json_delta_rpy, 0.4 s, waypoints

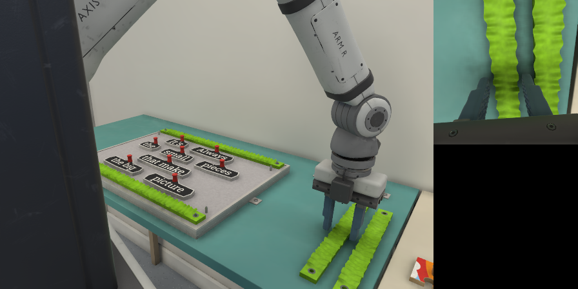R -124 -497 822, 0 0 -100, -97 -24 0, 39. Base. Camera -386 -16 1183, 75 -55 -36, -59 -81 0

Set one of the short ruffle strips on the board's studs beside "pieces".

{"arm": {"position": {"x": -0.2, "y": -0.2, "z": -7.3}}, "base": {"forward": 0.1, "left": 0.0, "turn_left": 0.0}}
